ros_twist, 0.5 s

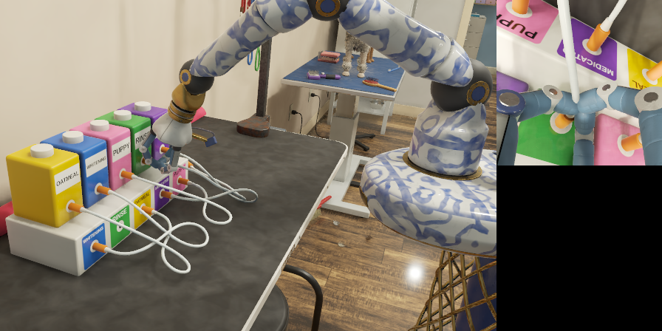R 675 -128 111, 36 -16 -92, 45 89 2, 0, tips 0 -6 133, 8 1 131, -1 6 131. Base. Camera 529 910 582, -6 -91 -40, -100 4 7

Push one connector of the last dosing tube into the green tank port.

twist: {linear: {x: -0.019, y: 0.008, z: 0.002}, angular: {x: -0.01, y: -0.01, z: 0.01}}
gripper: {position: 0.024}
thumb: {thumb_x: 0.000, thumb_y: -0.075, thumb_z: 0.043}
index: {index_x: 0.071, index_y: 0.044, index_z: 0.061}
middle: {middle_x: -0.079, middle_y: 0.048, middle_z: 0.066}
cmd_vel: {linear: {x: 0.001, y: 0.000}, angular: {z: -0.001}}
